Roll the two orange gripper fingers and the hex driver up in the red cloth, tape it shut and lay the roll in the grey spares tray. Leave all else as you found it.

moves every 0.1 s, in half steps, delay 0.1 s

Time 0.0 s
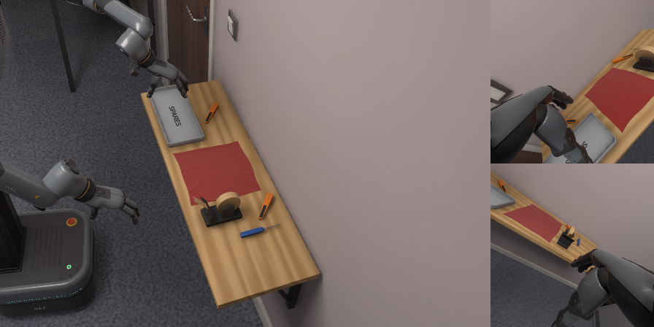C548 R424810472499600500599501516096t517487622i529606624m506607625r482607621e344699441 L452792586500600500401500484096t517513622i529394624m506393625r482393621e373741654

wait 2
L498502493496500501500
L496504482487498502500
L491506471478496503500e493510502
L489504460468496501500e492512504
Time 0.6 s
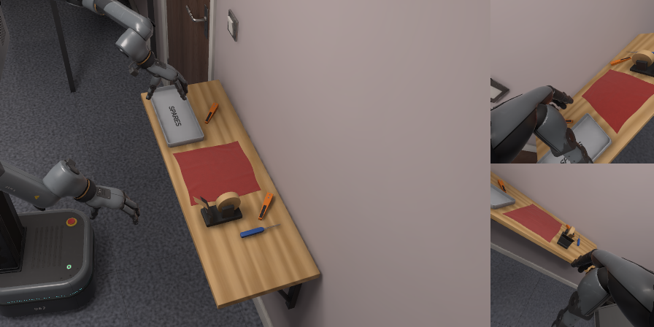C548 R424810471499600500599501516096t517487622i529606624m506607625r482607621e344699441 L452793583499600493401498483096t517513622i529394624m506393625r482393621e373742654

L485502448459494502500e490516505
L482498438451490506500e486522503
L480492431442486509500e482526502
L480482427432484511500e480530503
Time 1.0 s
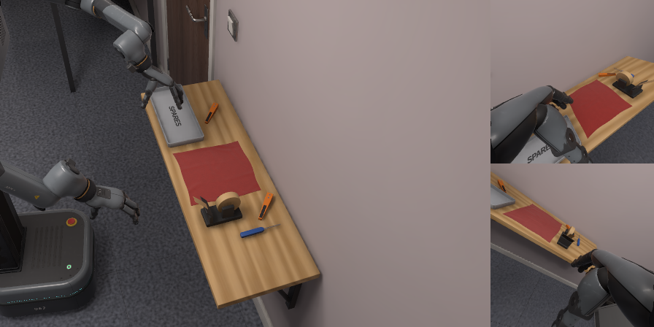C548 R424810472499600500599501516096t517487622i529606624m506607625r482607621e344699441 L449793570498592462403489479096t517513622i529394624m506393625r482393621e371745655

L482468426423480512500e475534504
L485452431415474516500e473534505
L490438441409470522500e469536504
L499424457401466528500e465540502
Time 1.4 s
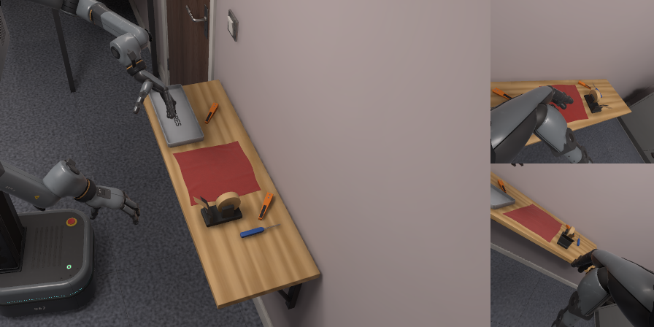C548 R424810471499600500599501516096t517487622i529606624m506607625r482607621e344699441 L445783553500556417409465477096t517513622i529394623m506393625r482393621e366752655

L508412477395462532500e461542503
L521406508389456536500e459542502
L532408539383452541500e454542503
L543414575376450542500e451542499
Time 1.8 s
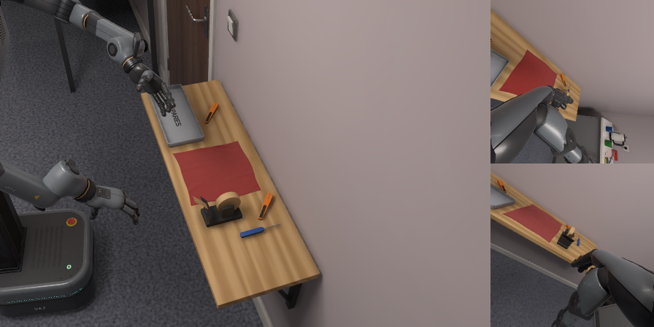C548 R424810471499600500599501516096t517487622i529606624m506607625r482607621e344699441 L449762550523484404428431494096t517513622i529394623m506393625r482393621e359760656

L547428611370448547500e448542498
L547446640362448552500e444542495
L537468645361454554500e448540490
L523490625370466553500e457534484
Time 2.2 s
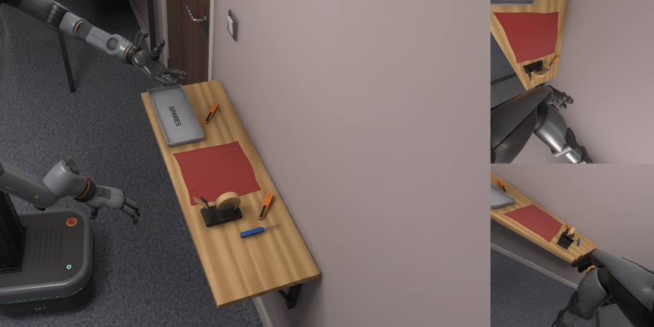C548 R424810472499600500599501516096t517487622i529606624m506607625r482607621e344699441 L460746577567433467449427545096t517513622i529394623m506393625r482393621e348768656

L513506598380476550500e464528481
L507520575387482548500e471526479
L503534563391486548500e471524479
L498548559395486549500e471524481
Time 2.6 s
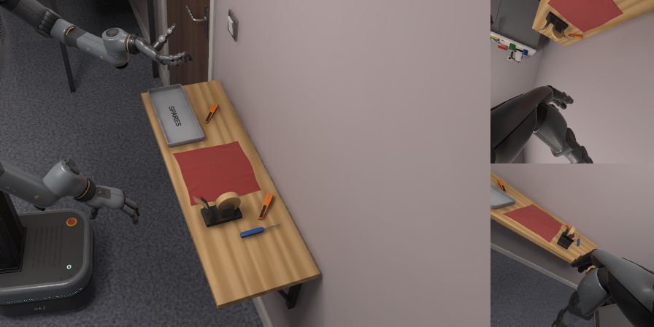C548 R424810471499600500599501516096t517487622i529606624m506607625r482607621e344699441 L464750600588463529459469586096t517513622i529394623m506393625r482393621e340774653

L492558563397482550500e468522482
L483568570401478549500e464518487
L475574574406476549500e460516492
L466576571410474548500e458514493
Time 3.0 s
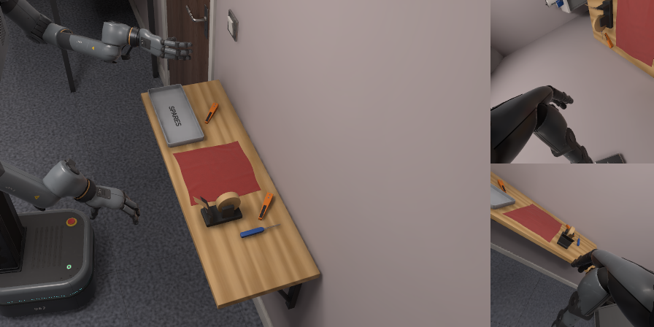C548 R424810471499600500599501516096t517487622i529606624m506607625r482607621e344699441 L461765615585527546449520583096t517513622i529394623m506393625r482393621e333779650

L457574561416474548500e458512493
L449570547422476546500e459510496
L443564539427476544500e458510498
L437558539433476544500e458508499
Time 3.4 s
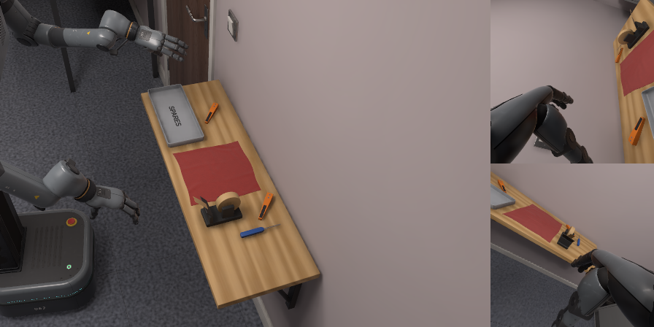C548 R424810472499600500599501516096t517487622i529606624m506607625r482607621e344699441 L451783626559576526425541552096t517513622i529394623m506393625r482393621e324781649

L426556556439472544500
L416554584452466544500
L412550608468462542500
L415540616484462537500
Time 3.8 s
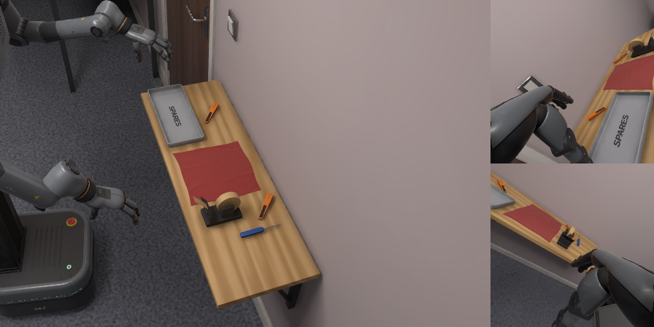C548 R424810471499600500599501516096t517487622i529606624m506607625r482607621e344699441 L433796639529596500406528517096t517513622i529394623m506393625r482393621e313782649

L422530610495466532500
L430522598499470527500e469492510
L441514581503476522500
L451510563503480516500
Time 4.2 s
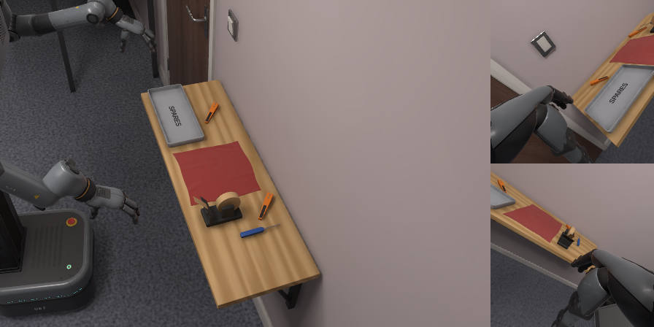C548 R424810472499600500599501516096t517487622i529606624m506607625r482607621e344699441 L416802661507600498401507492096t517513622i529394623m506393625r482393621e304781652

L465506545502486511500
L478504526502492507500
L491500512
hold
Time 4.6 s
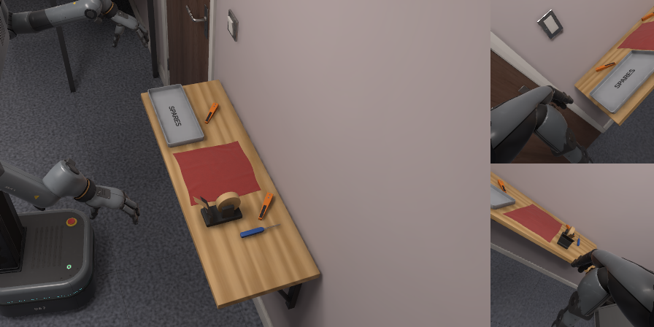C548 R424810472499600500599501516096t517487622i529606624m506607625r482607621e344699441 L409803669501600499401500484096t517513622i529394623m506393625r482393621e300779653

L502500501502500501500
hold
hold
R501498503
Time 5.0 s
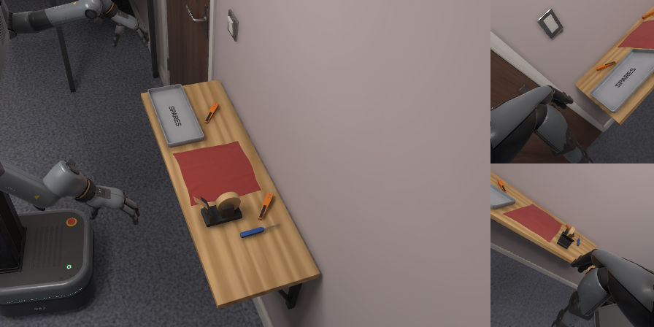C548 R424810471499600500599501516096t517487622i529606624m506607625r482607621e344699441 L409803670500600500401500483096t517513622i529394623m506393625r482393621e300779653

R506498506499500496500
R517496512499498491500
R527492518500498487500
R536486524500500483500e486544491
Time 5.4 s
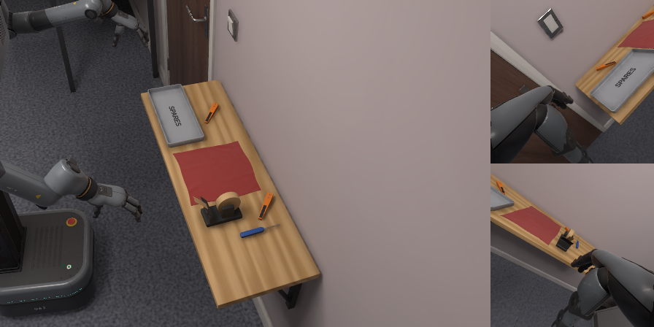C548 R427810473504600500598496517096t517487622i529606623m506607625r482607621e343701441 L409803670500600500401500484096t517513622i529394623m506393625r482393621e300779653

R544482526497500480500e481558489
R546478525496502477500e478566490
R551472525496504477500e479580494
R550470520493506478500e475590499
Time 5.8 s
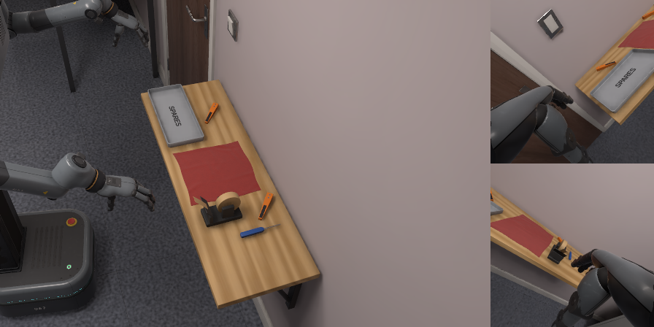C548 R437805479519598498597482517096t517487622i529606623m506607625r482607621e340712438 L409803670500600500401500484096t517513622i529394623m506393625r482393621e300779653

R547466517492510480500e476596506
R540466508491514484500e478596513
R532468501490514488500e477600522
R523474496489514494500e478604532
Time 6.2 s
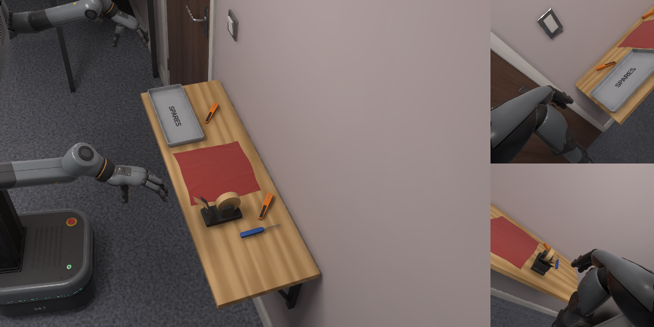C548 R447798481531595490595470510096t517487622i529606623m506607625r482607621e335731439 L409803670500600500401500484096t517513622i529394623m506393625r482393621e300779653

R512482491491514501500e481604542
R503490491495512509500e484598550
R498502499499508515500e494594557
R495514515504504518500e503588563
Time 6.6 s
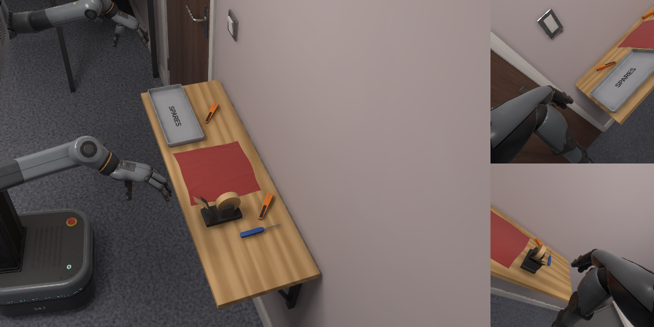C548 R449795479527595483596473503096t517487622i529606623m506607625r482607621e331753448 L409803670500600500401500484096t517513622i529394623m506393625r482393621e300779653

R492522529507498522500e510578567 L500500500
R491524537509492522500e514568567
R488522545511488521500e515558565
R487518546512486519500e514548560
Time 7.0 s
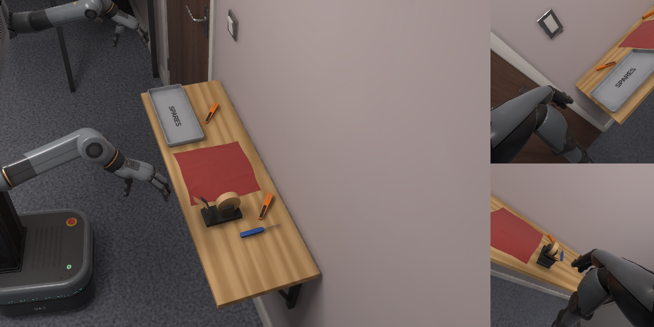C548 R447800486512599490599489504096t517487622i529606623m506607625r482607621e332770462 L409803670500600500401500484096t517513622i529394623m506393625r482393621e300779653

R488514545512486515500e512536553
R490512539509488512500e509528546
R491508531507488509500e509520535
R494504521504492506500e506512524
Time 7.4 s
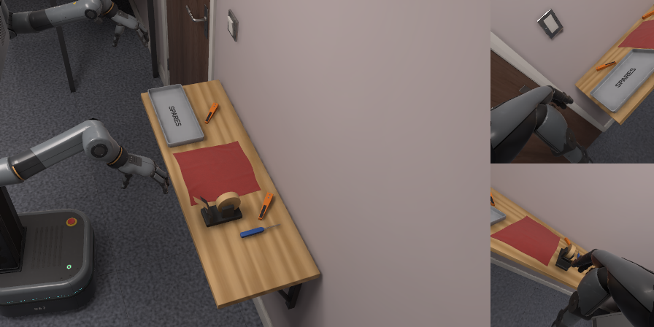C548 R444803496502600498599498514096t517487622i529606623m506607625r482607621e335778473 L409803670500600500401500484096t517513622i529394623m506393625r482393621e300779653

R498502512503496503500e504506512
R499500504
hold
hold
hold
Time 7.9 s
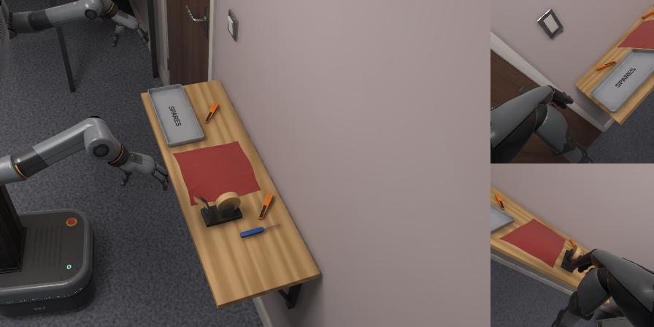C548 R443803498500600500599500517096t517487622i529606623m506607625r482607621e335780477 L409803670500600500401500484096t517513622i529394623m506393625r482393621e300779653

B500500495
B500500486
B500500473
R499500497 B500500460
L501498496 B500500449
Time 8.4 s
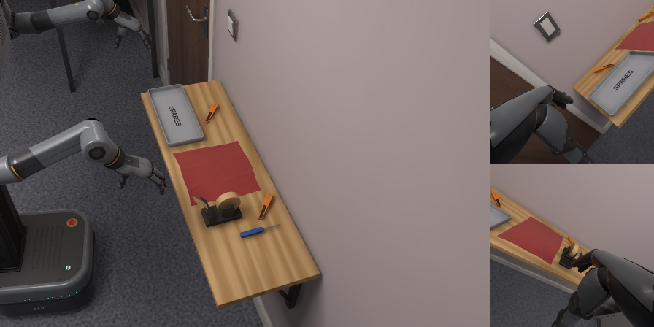C548 R441803495500600500599500514096t517487622i529606623m506607625r482607621e332780475 L412803667500600500401500486096t517513622i529394623m506393625r482393621e303779653

R499500496 B500500441
R499500497 L501500496 B500500434
B500500428
R498500499 B500500423
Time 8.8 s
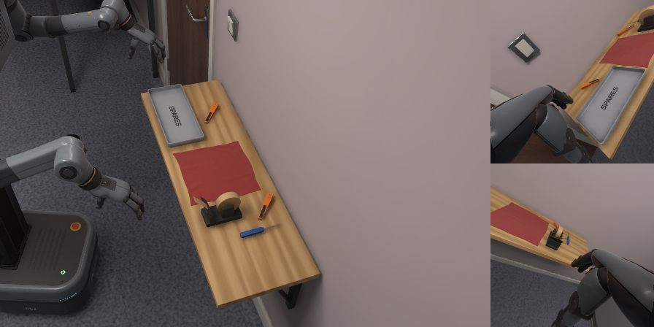C548 R427803470500600500600500496096t517487622i529606623m506607625r482607621e317780472 L429803646500600500400500504096t517513622i529394623m506393625r482393621e319779652

B500500421
B500500421
B500500423
B500500426
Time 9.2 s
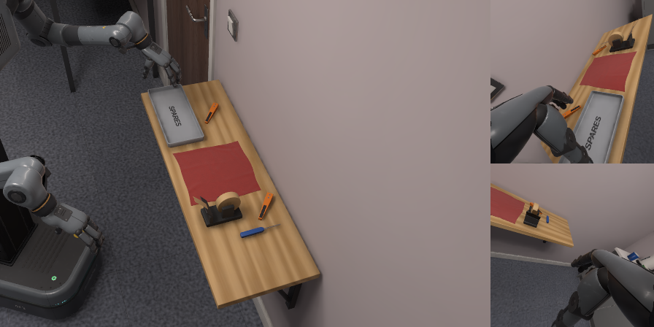C548 R402803444500600500596500473096t517487622i529606623m506607625r482607621e296780471 L445803614500600500404500527096t517513622i529394623m506393625r482393621e339779646

B500500431
B500500439
B500500449
B500500459
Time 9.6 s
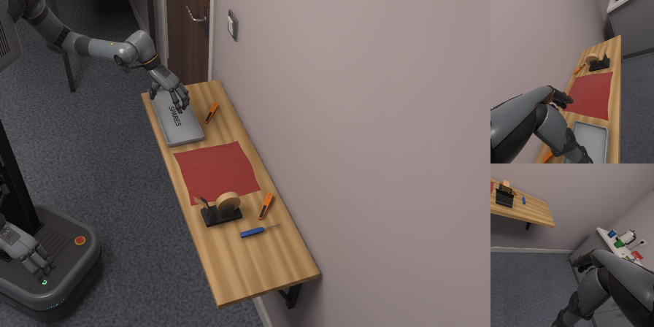C548 R376803426500600500589500454096t517487622i529606623m506607625r482607621e277780474 L452803584500600500411500546096t517513622i529394623m506393625r482393621e356779637

R501498503 B500500470
R503498503 L501500504 B500500481
B501500493
R504500501 L501500504 B507500500
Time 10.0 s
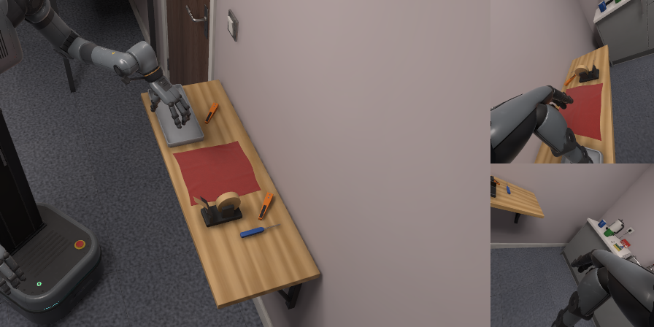C548 R362803420500600500584500446096t517487622i529606623m506607625r482607621e269780477 L454803569500600500416500554096t517513622i529394623m506393625r482393621e362779631

B518500502
B531500501
B542500500
B551500501
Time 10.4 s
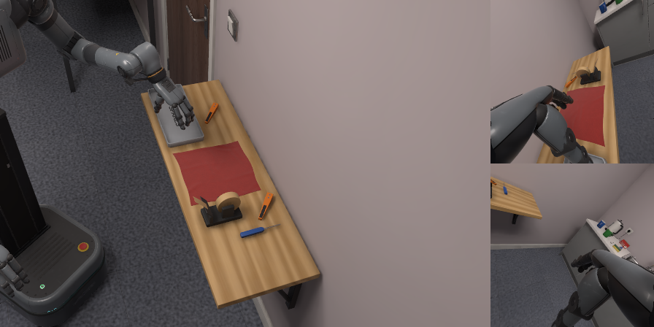C548 R368802417500600500584499446096t517487622i529606623m506607625r482607621e275780473 L459803567501600500416501554096t517513622i529394623m506393625r482393621e368779628

B558500501
B563500501
B565500501
B565500501
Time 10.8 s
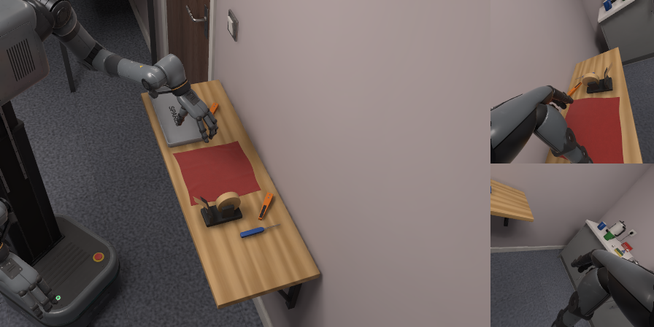C548 R389803403500600500584500446096t517487622i529606623m506607625r482607621e295780460 L480803553500600500416500554096t517513622i529394623m506393625r482393621e388779614

B563500501
B558500501
B550500501
B541500500
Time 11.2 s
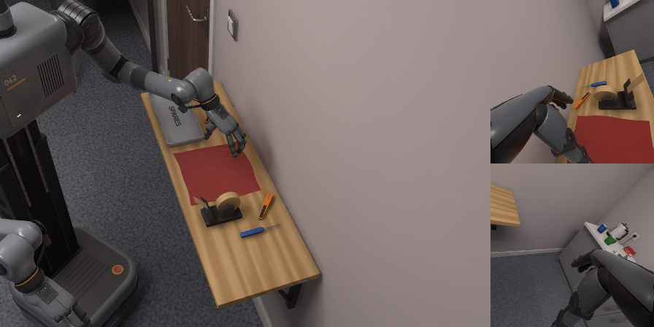C548 R413804389500600500584501446096t517487622i529606623m506607625r482607621e318780446 L503804539500600500416500554096t517513622i529394623m506393625r482393621e411779600

B530500500
B518500500
B507500501
B501500507
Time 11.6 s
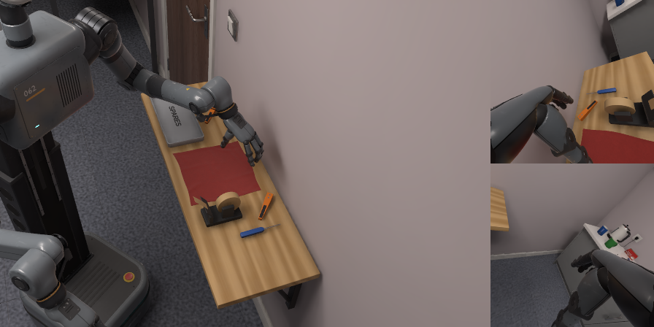C548 R424804381499600500584501446096t517487622i529606623m506607625r482607621e330780438 L515804531500600500416500554096t517513622i529394623m506393625r482393621e422779593

B499500518
B499500531
R504500501 B500500542
L504502501 B500500552
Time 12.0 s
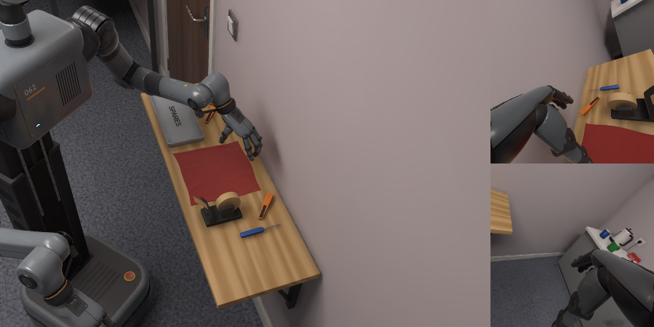C548 R430803384500600500587500450096t517487622i529606623m506607625r482607621e334780437 L513803539501600500413500550096t517513622i529394623m506393625r482393621e419779595

R506500502 L501502503 B500500560
B500500567
L497498503 B500500573
B500500577
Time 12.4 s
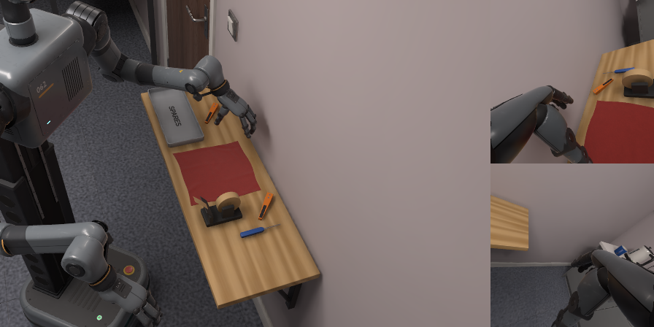C548 R454803398500600500594500466096t517487622i529606623m506607625r482607621e349780433 L509803564500600500406500535096t517513622i529394623m506393625r482393621e406779604

L499500502 B500500580
B500500581
B500500580
L500500500500498500500 B500500577
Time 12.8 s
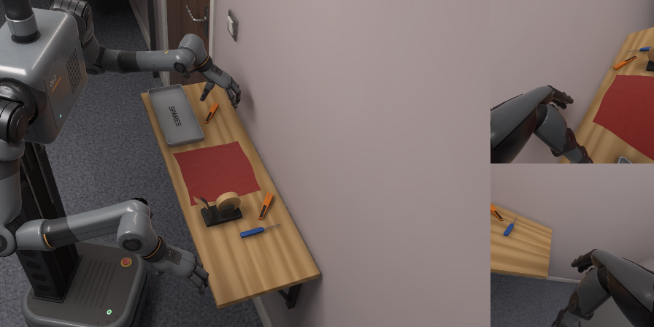C548 R480803422500600500599500488096t517487622i529606623m506607625r482607621e371780432 L495803597500600500401500512096t517513622i529394623m506393625r482393621e386779612

B500500573
B500500567
B500500559
B500500549
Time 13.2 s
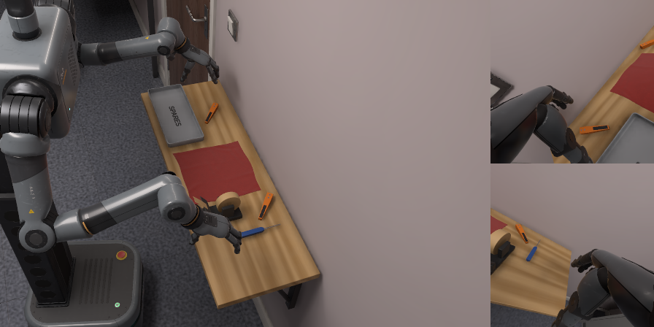C548 R499803450500600500599500510096t517487622i529606623m506607625r482607621e391780436 L476803624500600500401500489096t517513622i529394623m506393625r482393621e366779614

B500500540
R499500497 L501498498 B500500529
L501498496500502500500 B500500518
R499500496
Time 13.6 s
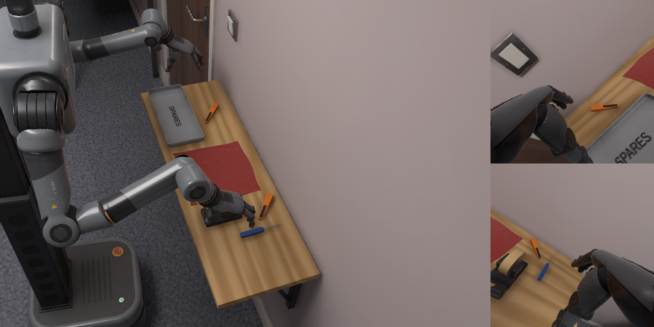C548 R507803468500600500597500523096t517487622i529606623m506607625r482607621e401780440 L462803637500600500403500477096t517513622i529394623m506393625r482393621e355779614

hold
L501500498
hold
hold
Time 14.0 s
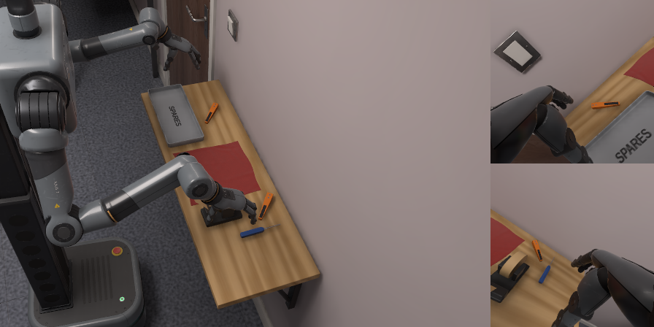C548 R508803469500600500597500524096t517487622i529606623m506607625r482607621e402780440 L461803638500600500403500476096t517513622i529394623m506393625r482393621e354779614

hold
hold
R500498500 L500498500
Re505510498 Le503510503
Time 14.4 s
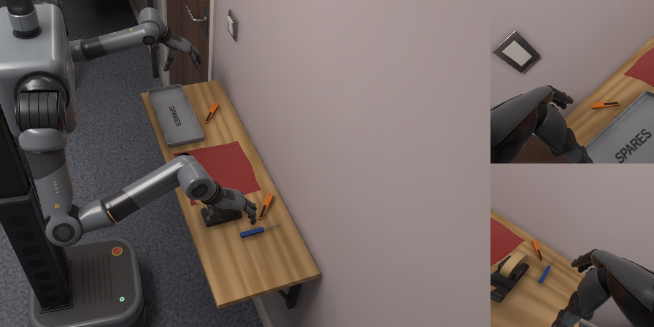C548 R508803469500600500597500524096t517487622i529606623m506607625r482607621e402780440 L461803638500600500403500476096t517513622i529394623m506393625r482393621e354779614

Re508518496 Le504518506
Re510524497 Le505524508
Re512526496 Le507526509
R500498500e514530497 L500498500e509532510
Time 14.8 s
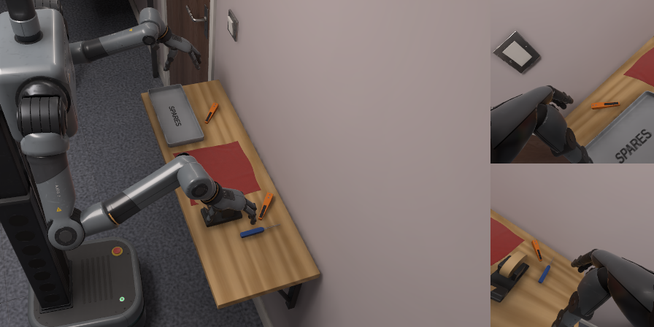C548 R508803469500600500597500524096t517487622i529606623m506607625r482607621e403783440 L461803638500600500403500477096t517513622i529394623m506393625r482393621e355783615

Re517534495 Le512534513
Re517536495 Le512536513
Re519536494 Le514536514
Re519534494 Le514536514
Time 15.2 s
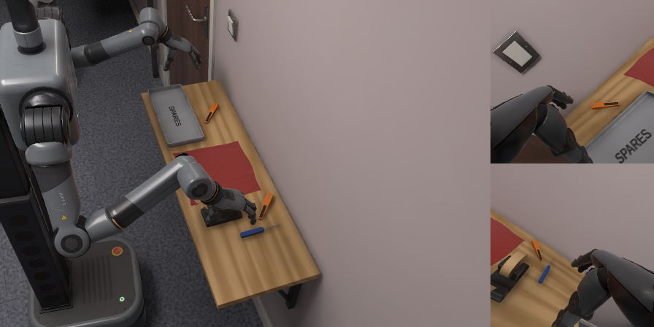C548 R508803469500600500597500524096t517487622i529606623m506607625r482607621e406790439 L461803638500600500403500476096t517513622i529394623m506393625r482393621e357790617

R500500500e518534496 L500500500e515534512
Re518530498 Le515530512
R500500500e516526497 Le513526511
Re513522498 Le512522509
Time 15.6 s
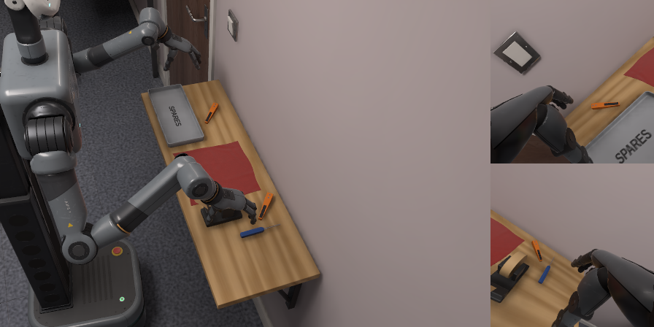C548 R508803469500600500597500524096t517487622i529606623m506607625r482607621e410797438 L461803638500600500403500477096t517513622i529394623m506393625r482393621e360797620

Re509516499 L500502500e508516507
Le505510504
hold
hold
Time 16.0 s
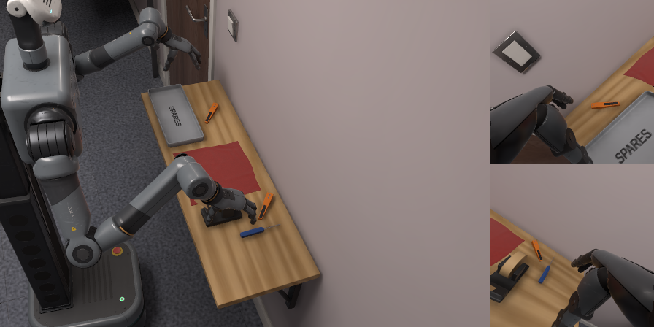C548 R508803469500600500597500524096t517487622i529606623m506607625r482607621e412801438 L461803638500600500403500476096t517513622i529394623m506393625r482393621e362801621

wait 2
Lr501508501
L500500500r503537497
Lr505562472
Lr504553452
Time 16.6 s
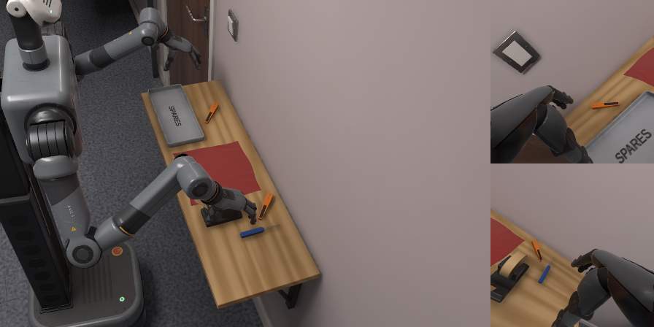C548 R508803469500600500597500524096t517487622i529606623m506607625r482607621e412801438 L461803638500600500403500477096t517513622i529394623m506393625r483407622e362801621

Lr501527455
hold
Lr500501492
Lr500500495
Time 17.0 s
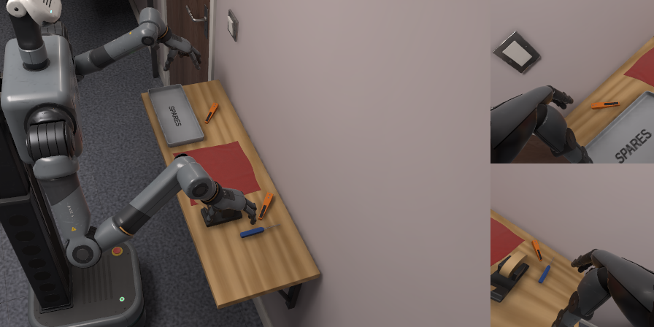C548 R508803469500600500597500524096t517487622i529606623m506607625r482607621e412801438 L461803638500600500403500477096t517513622i529394623m506393625r487460572e362801621

Lr500499496
Rr501492501
Rr503463497
Rr505438472
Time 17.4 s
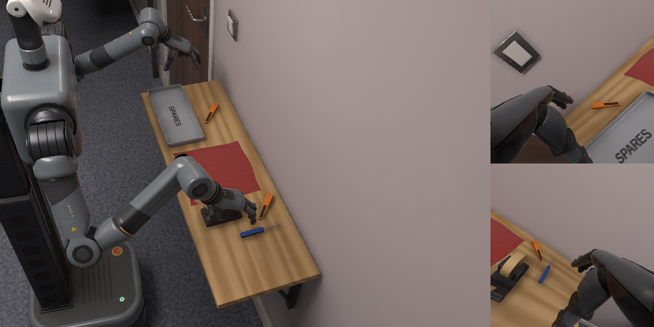C548 R508803469500600500597500524096t517487622i529606623m506607625r482605621e412801438 L461803638500600500403500477096t517513622i529394623m506393625r487460567e362801621

Rr504447451
Rr501474456
Rr500494477
Rr500498492
